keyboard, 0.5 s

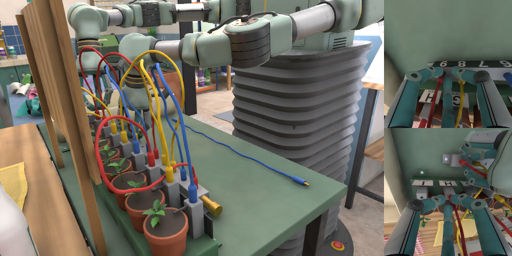R -285 213 732, 4 97 -22, 18 -22 -96, 13, tips 0 -14 146, 13 7 146, -12 7 146. L -186 298 719, -18 98 11, 84 21 -51, 18, tips 0 17 147, 15 -11 145, -13 -8 147. Base. Camera 348, -2 38 93, 100 5 0

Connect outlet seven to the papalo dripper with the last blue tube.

R> d84 r34 w64 i14 q5 j6 z3 index 1 0 0 L> d88 r22 s13 k10 e5 l11 x2 thumb 0 -1 0 index -1 3 2 middle 0 2 0
